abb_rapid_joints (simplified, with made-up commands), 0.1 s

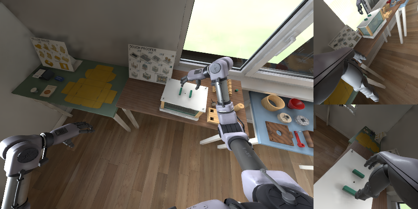R joints 32 29 97 60 -100 -39, 558 -350 1142, 1 0 -100, 58 81 1, 79, tips 15 0 124, 25 94 126, 5 95 125, -11 40 66, -27 38 59. L joints 5 51 121 78 -82 -32, 436 339 1114, 0 0 -100, -50 87 0, 96, tips 15 12 123, 26 -105 124, 5 -106 125, -16 -106 122, -40 -102 103. Torso joints 610. Base. Head -17 63. Camera 221 -19 1703, 43 -13 -89, -30 -95 0
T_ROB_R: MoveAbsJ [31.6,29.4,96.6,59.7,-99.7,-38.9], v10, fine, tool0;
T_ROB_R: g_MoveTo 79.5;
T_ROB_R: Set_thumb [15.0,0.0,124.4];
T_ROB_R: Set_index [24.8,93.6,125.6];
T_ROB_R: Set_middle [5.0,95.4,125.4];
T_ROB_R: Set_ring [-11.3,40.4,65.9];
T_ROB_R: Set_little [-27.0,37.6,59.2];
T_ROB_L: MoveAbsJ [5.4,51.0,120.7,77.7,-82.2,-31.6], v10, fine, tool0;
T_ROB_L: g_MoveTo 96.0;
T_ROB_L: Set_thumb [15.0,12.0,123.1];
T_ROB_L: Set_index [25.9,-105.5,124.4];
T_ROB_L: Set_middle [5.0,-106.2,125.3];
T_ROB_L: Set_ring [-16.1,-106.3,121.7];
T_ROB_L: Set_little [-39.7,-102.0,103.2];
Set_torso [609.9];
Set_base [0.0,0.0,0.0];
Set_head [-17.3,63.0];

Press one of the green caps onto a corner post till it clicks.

T_ROB_R: MoveAbsJ [29.9,36.4,100.1,65.3,-97.9,-34.1], v300, fine, tool0;
T_ROB_R: g_MoveTo 60.9;
T_ROB_R: Set_thumb [15.0,11.0,124.4];
T_ROB_R: Set_index [23.8,83.6,125.6];
T_ROB_R: Set_middle [5.0,84.4,125.4];
T_ROB_R: Set_ring [-11.5,40.3,66.0];
T_ROB_R: Set_little [-27.1,37.7,59.1];
T_ROB_L: MoveAbsJ [5.4,51.0,120.7,77.7,-82.2,-31.5], v10, fine, tool0;
T_ROB_L: Set_thumb [15.0,11.9,123.1];
T_ROB_L: Set_index [25.9,-105.4,124.4];
Set_head [-17.1,63.0];
